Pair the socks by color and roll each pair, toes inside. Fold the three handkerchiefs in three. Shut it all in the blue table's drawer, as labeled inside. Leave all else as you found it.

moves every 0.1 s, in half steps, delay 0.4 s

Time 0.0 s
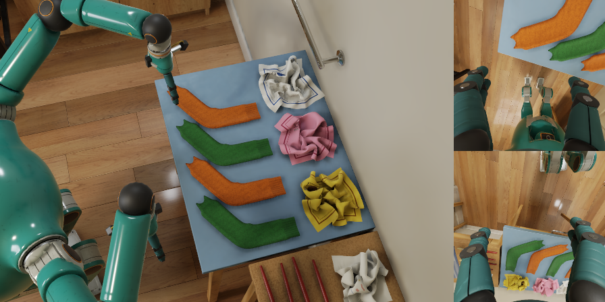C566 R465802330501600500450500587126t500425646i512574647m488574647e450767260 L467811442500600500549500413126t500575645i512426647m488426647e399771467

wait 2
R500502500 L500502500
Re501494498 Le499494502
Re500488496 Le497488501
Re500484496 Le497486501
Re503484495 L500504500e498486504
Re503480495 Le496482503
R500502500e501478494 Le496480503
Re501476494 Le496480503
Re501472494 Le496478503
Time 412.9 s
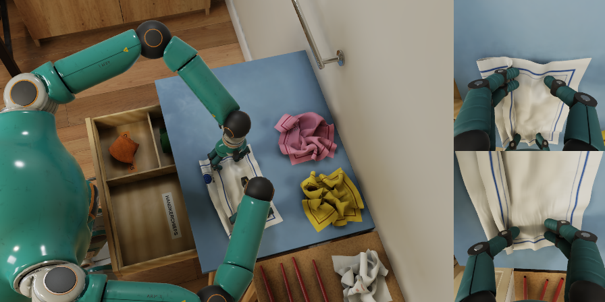C566 R532849351499600500594501535037t500477644i512531646m488531646e504785282 L515848396493600498594507533037t500531644i512477646m488476646e465758438

Ri500501500 L500500500
hold
Li500500501
Lt500501501
Rm500501501 Lm500499501
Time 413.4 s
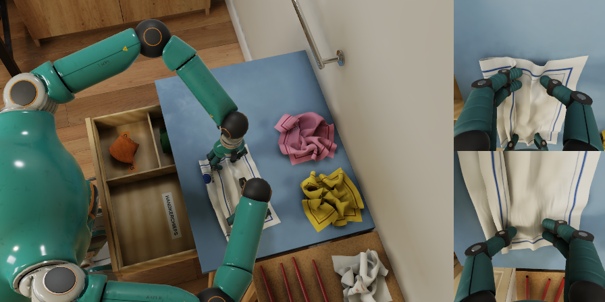C566 R531849351499600500594501535042t500470645i512529647m488529646e504784281 L514848395494600498594506533028t500526644i512481646m488480646e465758439

R500504500501500498500 L502502501502500496500m500500501
R502506501500500496500 L502504501502500492500
L500504500501500494500t500499500m500501500
L500502500i500501500
R501504498
Rm500503500 Lm500501500
Rt500503500i500496500m500497500 Lt500499500i500502500m500502500
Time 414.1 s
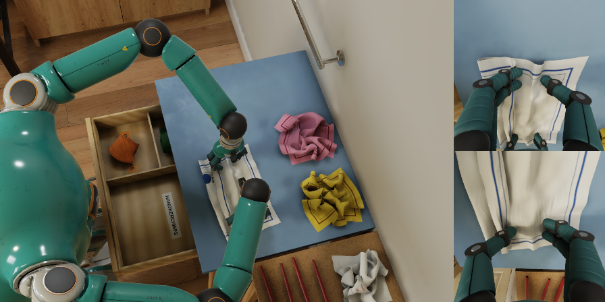C566 R531849351501600500594499535042t500470645i512529646m488528647e504785281 L514848395497600499594503533029t500527645i512481647m488480647e464757439

Rt500504500i500495500m500495500 Lt500495499i500504499m500505499
Lt500492498i500506498m500507498
Rt500504500i500495500m500495500 Lt500491498i500506498m500507498
Rt500504500i500495500m500496500 Li500505499
Rt500504500m500496500 Lt500495499i500504499m500504499
Rt500504500i500496500m500496500 Li500504499
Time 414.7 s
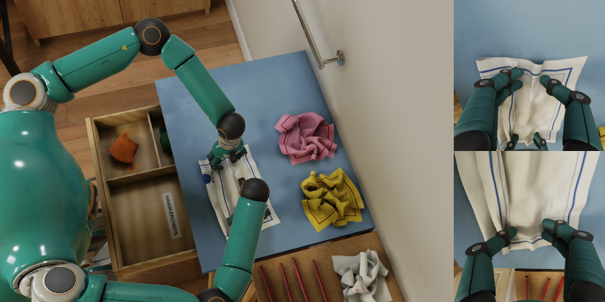C566 R531849351501600500594499535036t500473645i512526646m488525646e504785281 L514848395498600499594502533022t500524645i512484646m488484646e464757439

Rt500504500i500496500m500496500 Lt500497500m500503500
Rt500504500i500496500m500496500 Lt500498500i500503500m500503500
Rt500504500i500496500m500496500 Lt500498500m500503500
Rt500504500i500496500m500496500 Lt500498499i500503500
Rt500504500i500496500m500496500 Lt500497500i500503500m500503500
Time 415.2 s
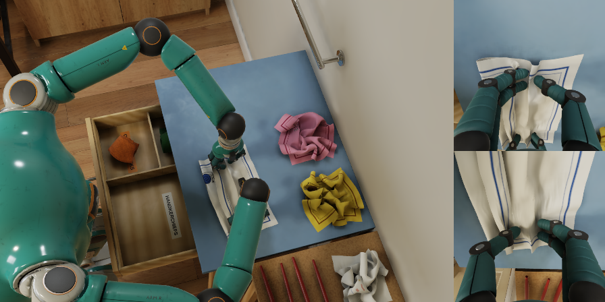C566 R531849351501600500594499535025t500478645i512520646m488520646e504785281 L514848395498600499594502533007t500515643i512491644m488490644e464757439

Rt500504501i500496501m500496501
Rt500504501i500496501m500496501 Lt500498500i500502500m500502500
Rt500504500i500496500m500496500 Lt500498500i500503500m500503500
Rt500506500i500494500m500495500 Lt500497499
Rt500506500i500495500m500495500 Lm500503499
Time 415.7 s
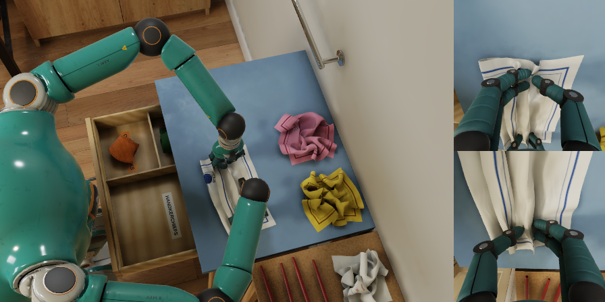C566 R531849351501600500594499535014t500483645i512514646m488514646e504785281 L514848395498600499594502533000t500512643i512495644m488494644e464757439

Rt500505500i500495500m500495500 Lt500497499i500503499m500503499
Rt500505500i500495500m500495500
Rt500505500i500495500m500495500
Rt500506500i500494500m500495500 Lt500497499i500503499
Rt500503499i500497499m500497499
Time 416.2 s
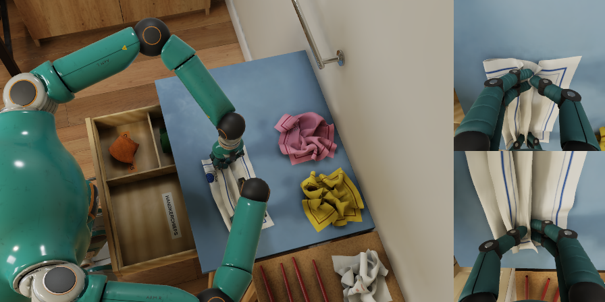C566 R531849351501600500594499535001t500490646i512508647m488507647e504784281 L514848395498600499594502533000t500510643i512497645m488497644e464757439

Rt500507497i500494498m500495498
Rt500511495i500492496m500492496
Rt500513495i500490496m500490496
hold
Rt500512495
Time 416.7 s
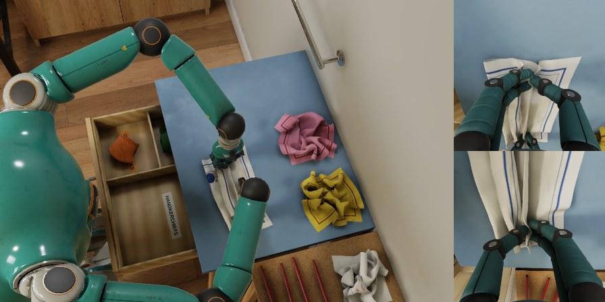C566 R531849351501600500594499535000t500491647i512505648m488505648e504784281 L514848395498600499594502533000t500510643i512497645m488497645e464757439

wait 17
L502502501
hold
hold
hold
R501502498 L502496501
R499496497 L502490501501500498500
R499486497500502500500 L502482501
R499474497500504500500 L499476502501502498500
R497470496 L499474502
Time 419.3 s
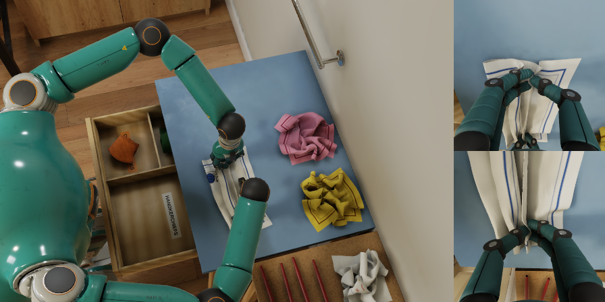C566 R531849351501600500594499535000t500492647i512504648m488504648e504784281 L514848395498600499594502533000t500510643i512497645m488497645e464757439

R496470498499502502500 L501474503
R497474496 L502476501m500503499e496482500
R499478497500502500500 L502478501500502500500e497480496
R499484497500502500500 L501484503e498490499
R499488497 L501490503
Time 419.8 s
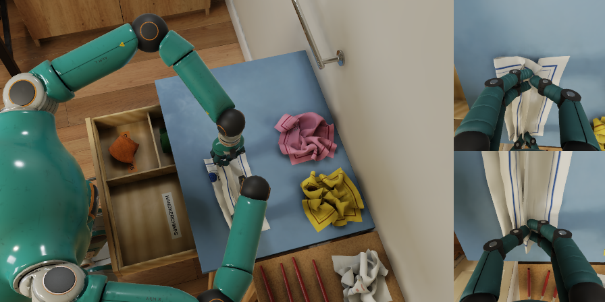C566 R530843350501600500594500533000t500492647i512504648m488504648e505782280 L514842396499600500595501532000t500510643i512497645m488497645e463753440

L501496503501500498500
hold
hold
hold
R500500500
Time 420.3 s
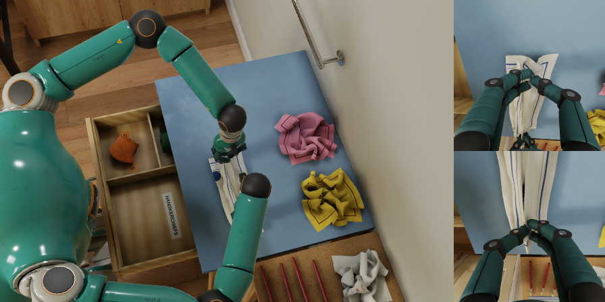C566 R530839350500600500595500532000t500492647i512504648m488504648e505779280 L515838396500600500595500531000t500510643i512497645m488497645e462750440

L499500502
R500494500 L499492502
R500484500500502500500 L501484503
R500472500 L503472504
R499464502500502500500 L503464506500502500500
R499460502 L505458507500504500500
R499458502500502500500 L503454506
R499456502 L502452505500502500500
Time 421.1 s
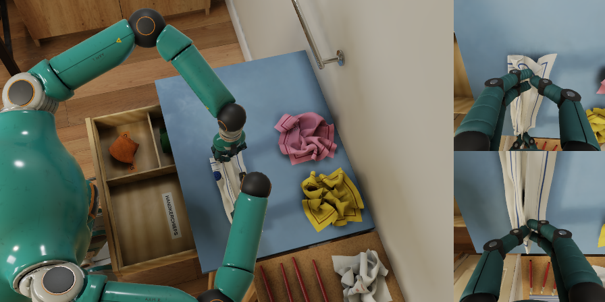C566 R530837350500600500595500531000t500492647i512504648m488504648e505779280 L515836396500600500595500531000t500510643i512497645m488497645e462749440

R499456502499502502500 L502452505t500496499
R499456502 L500454504500502500500
R496456503500502500500 L500454504
R495458502e501472503 L497454505i500504499
R495456502498502499500 L496454503m500504499
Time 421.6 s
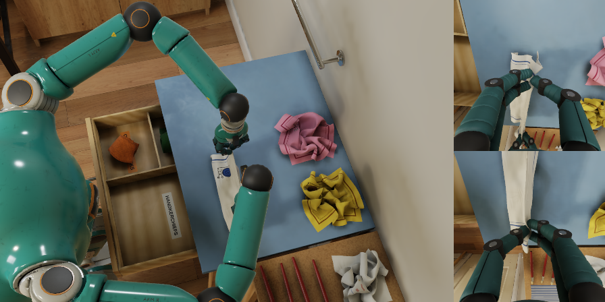C566 R529825351500600500596500529000t500492647i512504648m488504648e505773281 L515823397500600500596500529000t500510643i512497645m488497645e459743442

R494456499 L496452503502502501500
R494456499 L496452503e488474498
R492458498 L495454502t500495498i500504498e488474498
R490458497500502500500 L492456502m500504498e489478499
R489460499 L492458502
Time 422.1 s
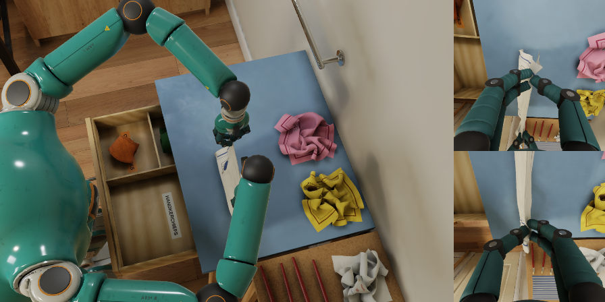C566 R528813352500600500596500527000t500492647i512504648m488504648e506766282 L515811398500600500596500528000t500510644i512497645m488497645e456738442

R490470497e496470498 L493466501499502502500
R495478497e496470498 L495474502
R496484498e496476498 L495482502500500500500
L497492501
hold
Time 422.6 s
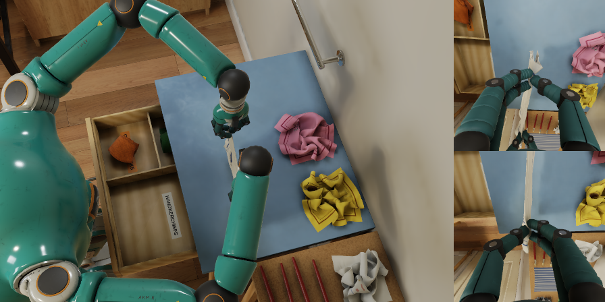C566 R526802351500600500596500527000t500492647i512504648m488504648e505760282 L513799398500600500596500527000t500510644i512497645m488497646e453733442

hold
hold
hold
hold
hold
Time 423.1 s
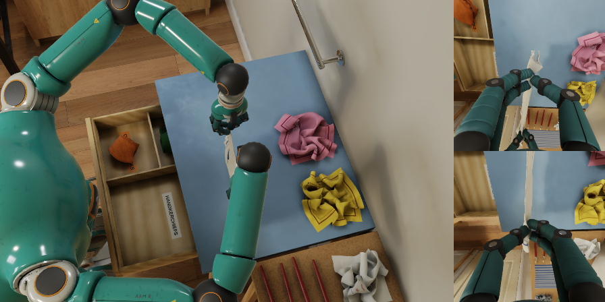C566 R525799351500600500596500527000t500492647i512504648m488504648e504757281 L512796398500600500597500526000t500510644i512497645m488497646e453731442

hold
hold
hold
hold
hold
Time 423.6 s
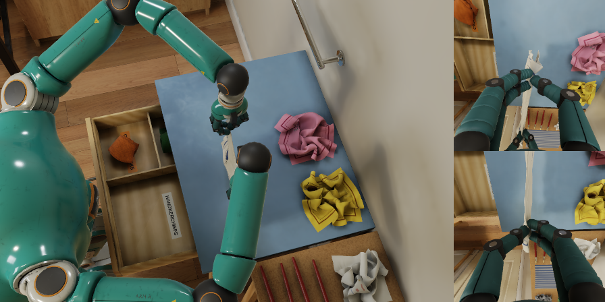C566 R525799351500600500596500527000t500492647i512504648m488504648e504757281 L512796398500600500597500526000t500510644i512497645m488497646e453731442

hold
hold
hold
hold
R493500496 L493500501
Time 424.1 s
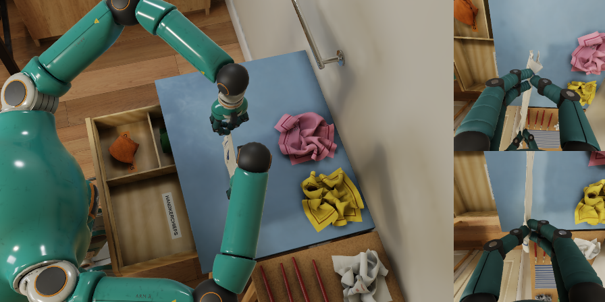C566 R525799351500600500596500527000t500492647i512504648m488504648e504757281 L512796398500600500597500526000t500510644i512497645m488497646e453731442

R483500493 L483500498
R474502490 L473500495
R466504488 L465502492
R461504488 L462502491
R459504487 L457504490
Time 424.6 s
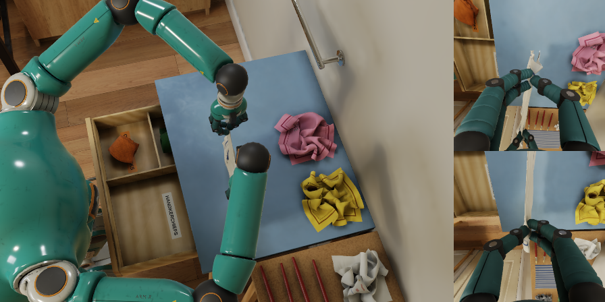C566 R523799351500600500596500527000t500492647i512504648m488504648e504757281 L511796398500600500597500526000t500510644i512497645m488497646e452731443

R458504486 L457504490
R458506486 L459504491
R459506487 L459506491
R459506487499500502500 L459508491
R459506487 L459508491e485490507
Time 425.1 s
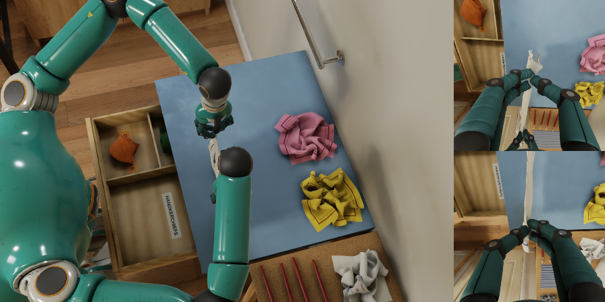C566 R513799348501600500596499527000t500492647i512504648m488504648e504757276 L500797395500600500597500526000t500510644i512497645m488497646e448729447

R460506485 L461508492
R460510485499500502500 L459508491
R458514486498500504500 L458512489499500502500
R458518486e497496489 L457516488m500505498
R458520486e498500487 L456520489
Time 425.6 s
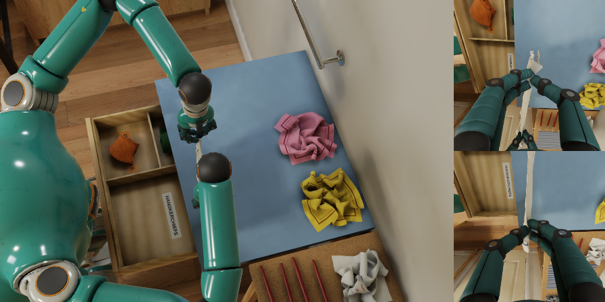C566 R502801345501600501596499527000t500492647i512504648m488504648e503757272 L490799393500600500596500526000t500510644i512497645m488496646e444727450

R459522484498500504500 L457520490501500503500
R459526484 L457524490
R462526486 L462524491499500502500
R464528487499500502500 L465526492498500504500
R469530490498500504500 L470528493e503500499
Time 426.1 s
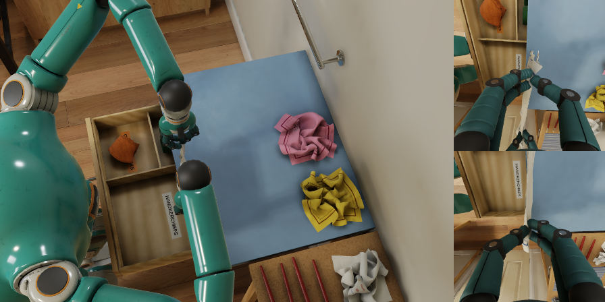C566 R491805342499600500596501527000t500492647i512504648m488504648e503758270 L478803389499600500597501526000t500510644i512497645m488496646e441727451

R474532490 L473530495
R480532491 L480532496
R485534494499500502500 L483534498501500503500
R489538496 L488538498
R491542495499500502500 L491542500499500502500
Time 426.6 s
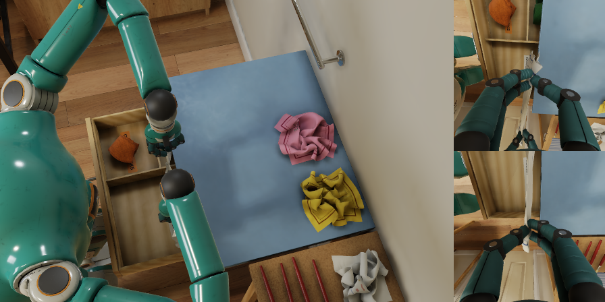C566 R482812340497600499596503526000t500492647i512504648m488504648e503761269 L470810387497600499597503526000t500510644i512497645m488496646e442727452

R491544495 L491546500
R493546496499500502500 L491546500499500502500
R493546496 L491546500
R491546495499500502500 L489546499e518518492
R485544494498498504500 L485544499501500503500e518518492
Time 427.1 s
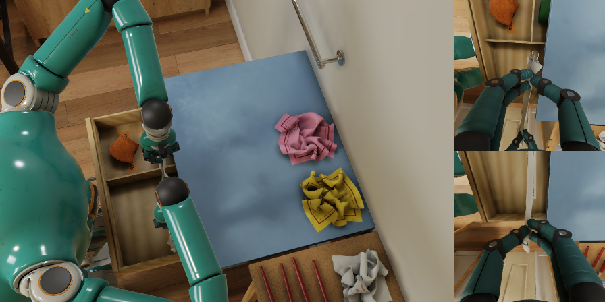C566 R479822339496600499596504526000t500492647i512504648m488504648e503767269 L467820386496600499596504526000t500510644i512497645m488496646e446732451

R481542492 L481540497500500504500e517520493
R477538492500500504500 L478538495e515516493
R475534491 L473536495499500502500
R472532489498500504500 L470534493498500504500
R469532490 L470532493
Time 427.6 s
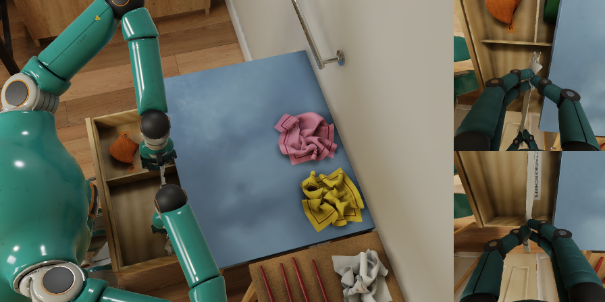C566 R477834338495600498596506527000t500492647i512504648m488504648e504775269 L464831385494600499596506526000t500510644i512497645m488496646e451737449

R467530489498500504500 L467530493500500504500
R467530489500500504500 L465530492
R467530489 L465528492498498504500
R466528488498500504500 L465528492498500504500
R466528488 L465528492500500504500
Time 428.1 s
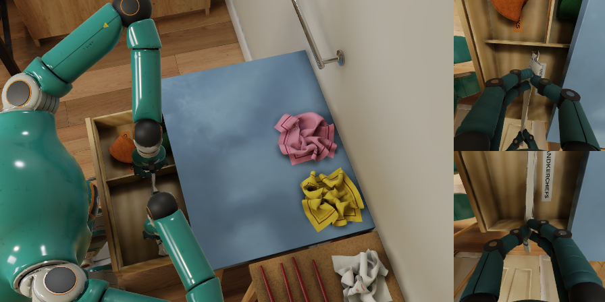C566 R470842337492600497596508526000t500492647i512504648m488504648e503780269 L457839384492600498596508526000t500510644i512497645m488496646e454741448

R466528488498498504500 L464528491500500504500e519520483
R467530489499498506500 L465530490e520522484
R469528490e496520503 L468530492498500504500e516526488
R474528490498500504500 L472528494
R481524494 L479524497
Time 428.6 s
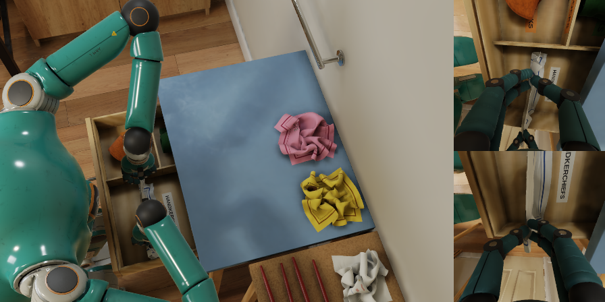C566 R460850334489599497596511526000t500492647i512504648m488504648e502788270 L448847381489599497596512526000t500510644i512497645m488496646e459748444

R485522494 L485522499501498503500
R491516495 L489514499
L494508499
hold
hold
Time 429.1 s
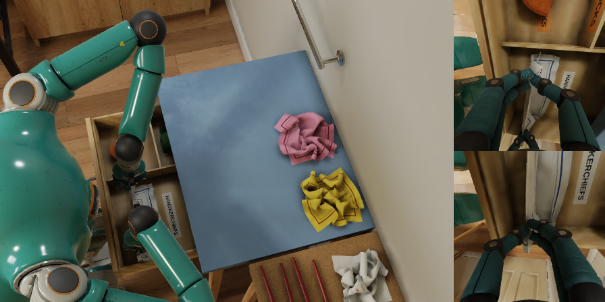C566 R455857332487599496596514526000t500492647i512504648m488504648e501793271 L442854380487599496596514526000t500510644i512497645m488496646e462754442

hold
hold
hold
hold
R499502502 L499502506
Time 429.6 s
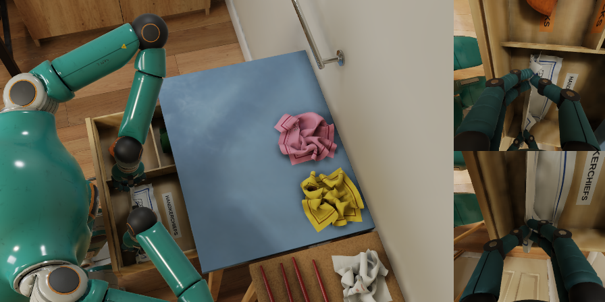C566 R454857332487599496596514526000t500492647i512504648m488504648e501794271 L441855379487599496595514526000t500510644i512497645m488496646e463755441

R500504504499500502500 L501504510499500502500
R502506508 L505506512
R506508510500500504500 L508508514500500504500
R509510509 L511510513500500504500
R512510507499500506500 L514514512500500504500
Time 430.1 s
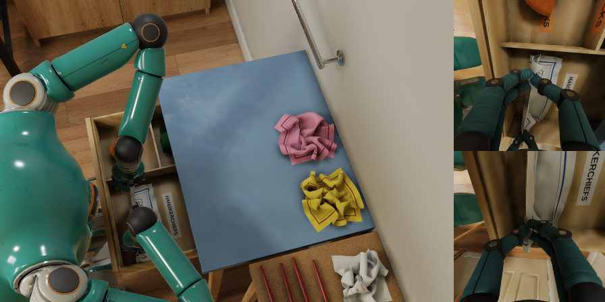C566 R454858333487599496596514526000t500492647i512504648m488504648e501794272 L442856380486599496595514526000t500510644i512497645m488496646e462755442

R511512504 L515516510499500506500
R513514505498500504500 L514516508499500506500
R511516504497500505500 L514514508
R512514502 L514514508500500504500
R512514502500500504500 L515516506e502506501
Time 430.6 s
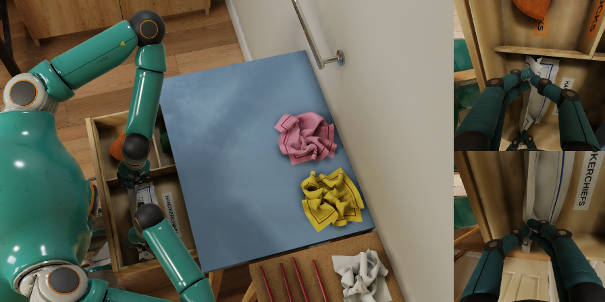C566 R457860335483598496595518526000t500492647i512504648m488504648e501795272 L445858383482598495595518526000t500510644i512497645m488496646e461757445

R512514502500500504500 L515516506498500504500e502506496
R512514502498500504500 L513516505498500504500
R512514502498498504500 L513516505500500504500
R512516502498498504500 L513518505500500504500
R512516502498500504500 L515518506500500504500
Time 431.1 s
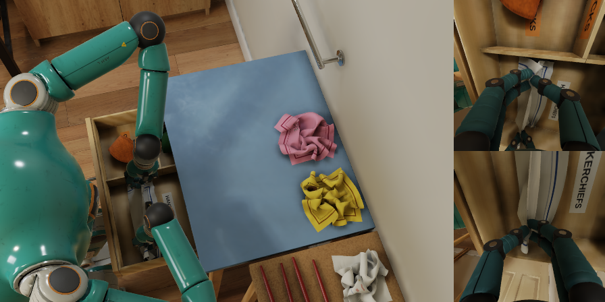C566 R460864337479598495594522525000t500492647i512504648m488504648e500796271 L449862384479598494594522526000t500510644i512497645m488496646e461759445

R512516502500500504500 L512516507500500504500
R511516501500500504500 L512516507500500504500
R511516501498500504500 L513518505498500504500
R511516501497500505500 L512518507498500504500
R511514501 L511516506
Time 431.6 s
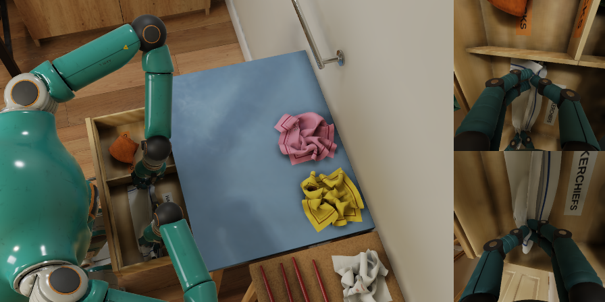C566 R464868338476597493593525526000t500492647i512504648m488504648e500797271 L453866385475597493593525525000t500510644i512497645m488496646e461762445

R506512501501500503500 L509514505501500503500
R504510500 L505512503
R503508499499498502500 L504508502501500503500
hold
R501502498499500502500
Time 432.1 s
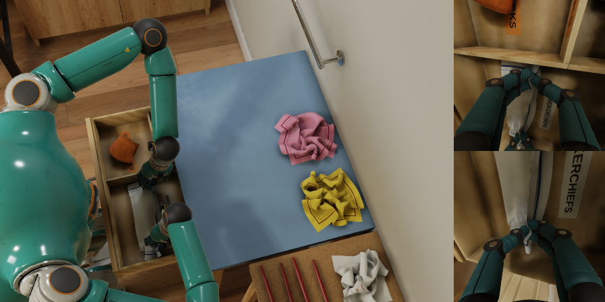C566 R467871338473596493593528525000t500492647i512504648m488504648e499799272 L457870386473596492593528525000t500510644i512497645m488496646e462766445

L499502502
hold
hold
R501502498500500496500m500491496 L499500502500500496500
R503500499502500492500t500505496i500498497m500498497 L502500501502500492500t500500499i500498499m500499499
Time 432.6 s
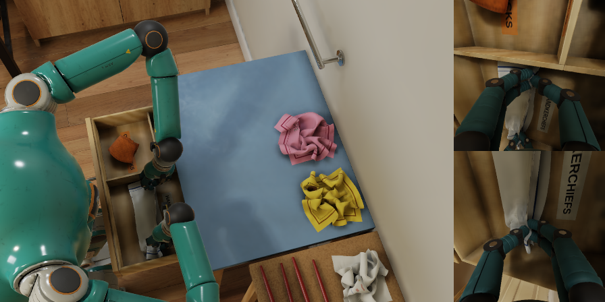C566 R468872338472596492592529525000t500492647i512504648m488504648e499799272 L457872386472596493592529525000t500510644i512497645m488496646e462767445

R504500500502500492500t500493499i500510499m500510499 L502498501502500492500t500508501i500487501m500488501
R506500501502500492500t500484499i500518499m500519499 L502500501502500492500t500514502i500480502m500481501
R505500503503500490500t500482500i500518500m500519500 L503500499502500492500t500513502i500482502m500483501
R505500503503500490500t500489500 L503498499503500490500
R506500501502498492500 L503498499503500490500i500495500m500495500
R506500501502500492500m500502500 L503498499502500492500e504490493
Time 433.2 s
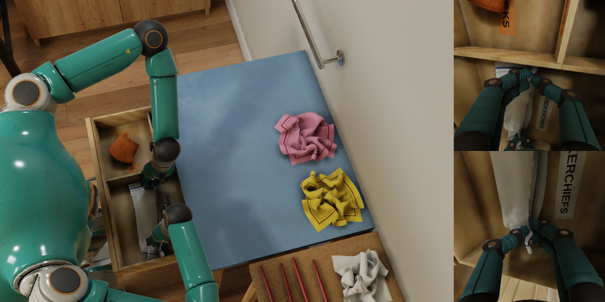C566 R469872338477597493594524525002t500489645i512509646m488508646e499799272 L458871386477597494594524525006t500514644i512491646m488491646e462765445

R505500503503500490500 L504500500502500492500
R505498503503500490500 L504500500503500490500
R506498501502500492500 L504498500503500490500
R506498501502500492500 L503496499502500492500
R503490499502500492500e504488502 L501490498501500494500
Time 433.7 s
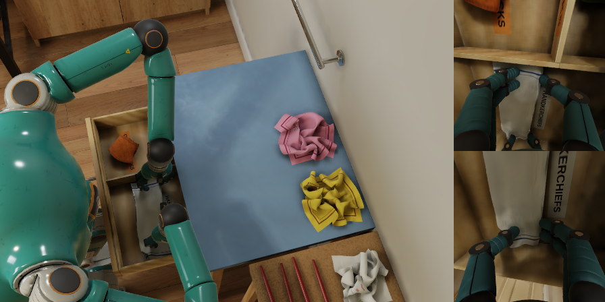C566 R471872339485599496595516526032t500475645i512524647m488524646e500799272 L459871386485599496595516526031t500525646i512476647m488476647e463763443

R500478500501500494500 L500480500501500494500
R500462500501500494500 L502464501502500492500
R498450499502500492500 L499450502502500492500e491458500
R498442499504500493500 L498442499501500494500
R498440499 L498442499502500496500
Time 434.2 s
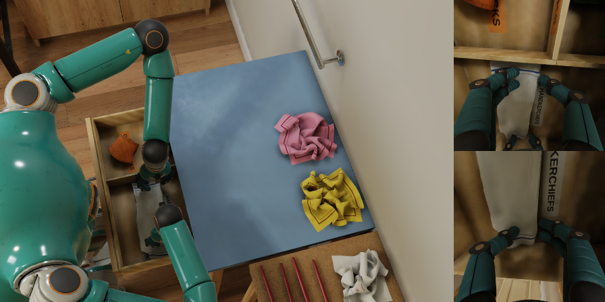C566 R472870339493600498596507526032t500475645i512524647m488524646e500796272 L460870386492600498596508526031t500525646i512476647m488476647e463761443

R498448499499500497500 L498448499502500496500
R500454500499500497500 L498454499
R500466500499500497500 L497468501501500498500
R500478500 L500478500
R498490499 L500488500
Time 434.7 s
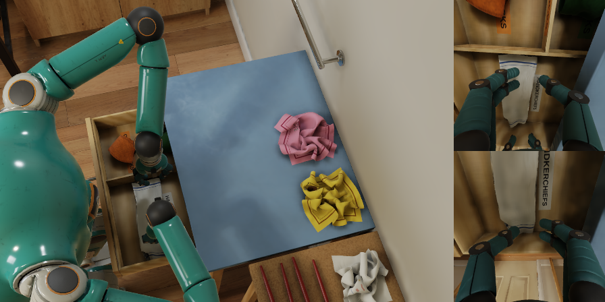C566 R472857339498600500597502526032t500475645i512524647m488524646e502790271 L460857387498600499596502526031t500525646i512476647m488476647e460752445

R500496500
hold
hold
R496504498t500504500i500496500m500496500 L495504497t500495500i500505500m500504500
R490506497t500505500i500495500 L489508494t500494500i500506500m500505500
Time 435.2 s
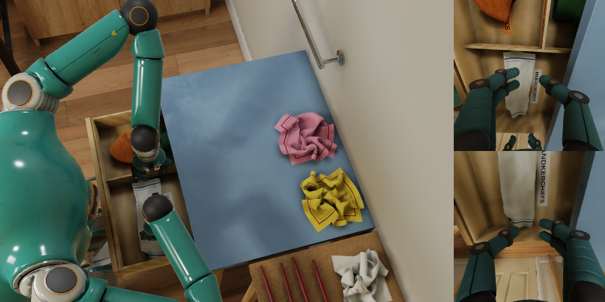C566 R472849339500600500597500526032t500475645i512524647m488524646e503785272 L459849387500600500597500526031t500525646i512476647m488476647e457746446

R482510495501500503500t500505500i500495500m500495500 L484512491499500502500t500494500i500506500m500505500e509504491
R477516492500500504500t500505500i500495500m500495500 L480514491498500504500t500494500i500506500m500505500
R475518491t500505500i500495500m500496500 L478516490500500504500t500494500i500506500m500505500
R475520491498500504500t500505500i500495500m500495500 L476520489500500504500t500494500i500506500m500505500
R477520492498500504500t500505500i500495500m500495500 L479522488498500504500t500494500i500506500m500505500
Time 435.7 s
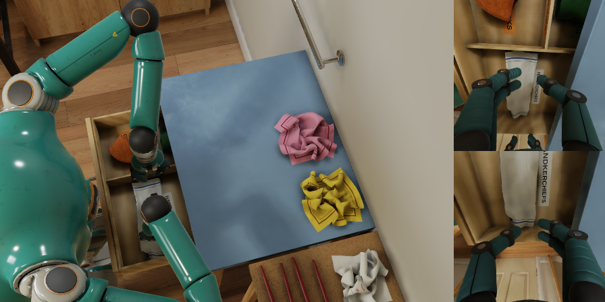C566 R470850339499600500597501526024t500479645i512520647m488520646e503786272 L457851385499600500596501526021t500519646i512481647m488480647e458747445

R477522492500500504500t500505500i500495500m500495500 L481522489498500504500t500494500i500506500m500505500
R479522493500500504500t500505500i500495500m500495500e497514501 L482522490498500504500t500494500i500506500m500505500
R483524493t500505500i500495500m500495500e497512501 L484522491t500495500i500506500m500505500
R485524494499500502500t500505500i500495500m500495500 L485524494499500502500m500506500
R485524494t500505500i500495500m500495500 L488524493m500506500
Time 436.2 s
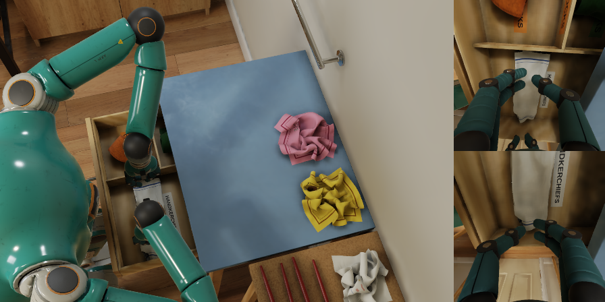C566 R464855337496600499596504526011t500486645i512514647m488514646e502790272 L452855383496600499596504526006t500511646i512489647m488487647e461751443

R485528494501500498500i500495500m500495500 L488528493501500498500t500496499i500503499m500502499e513526484
R487528495503500495500t500502499i500497499m500498499 L490528492502500496500t500495498i500504498m500502498
R488530493501500494500t500506498i500495498m500496498 L490528492501500494500i500505498m500502499
R491530495501500494500t500509496i500493497m500494497 L491530495501500494500t500498499i500503499m500501500
R495532497t500506498i500495498m500496499 L493532496500500496500m500501500
